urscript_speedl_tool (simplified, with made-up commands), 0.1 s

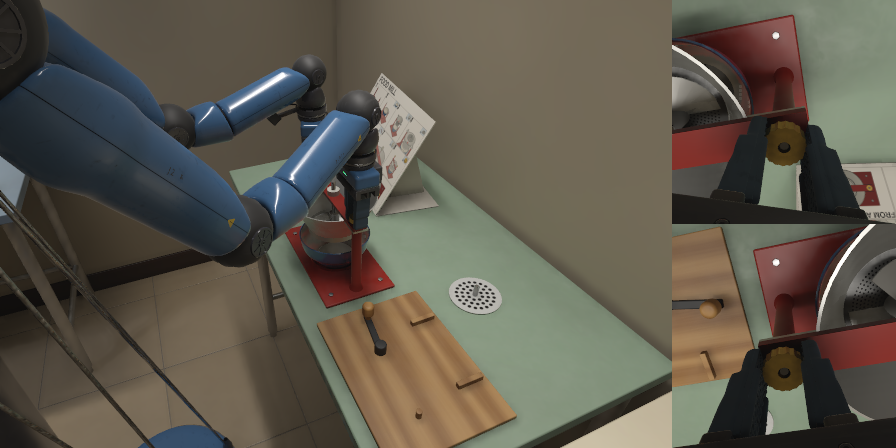R 33 520 746, -1 100 0, -39 0 92, 29. L -62 521 977, 0 100 0, -3 0 100, 28. Base. Camera 721, -1 58 81, 100 2 0

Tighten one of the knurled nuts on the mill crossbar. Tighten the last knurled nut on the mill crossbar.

right: speedl(in_tool([0.002, 0.004, 0.001, -0.01, 0.01, 2.22]), a=5)
right: rq_move(255)
left: speedl(in_tool([0.004, 0.006, 0.000, 0.00, 0.00, 2.20]), a=5)
left: rq_move(255)
set_base([0.000, 0.000, 0.00])
